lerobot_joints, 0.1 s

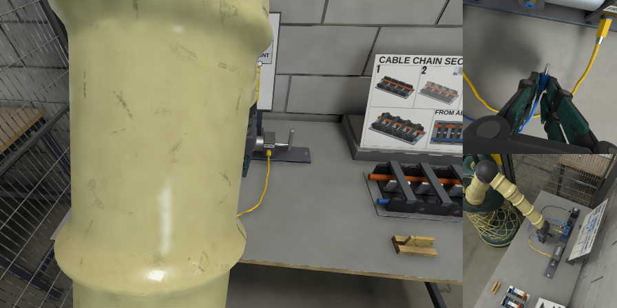R joints 153 8 -9 112 -6 -40 10, 672 -357 89, 0 -2 -100, -30 -95 2, 14. Torso joints 526. Camera 161 -316 651, 71 -2 -70, -5 -100 -3
{"j1.pos": 152.6, "j2.pos": 8.1, "j3.pos": -9.0, "j4.pos": 111.7, "j5.pos": -6.4, "j6.pos": -40.0, "j7.pos": 10.5, "grip.pos": 13, "t1.pos": 526.1}

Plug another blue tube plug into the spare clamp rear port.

{"j1.pos": 148.3, "j2.pos": 9.2, "j3.pos": -5.6, "j4.pos": 106.2, "j5.pos": -8.4, "j6.pos": -40.9, "j7.pos": 6.0, "grip.pos": 0, "t1.pos": 526.2}
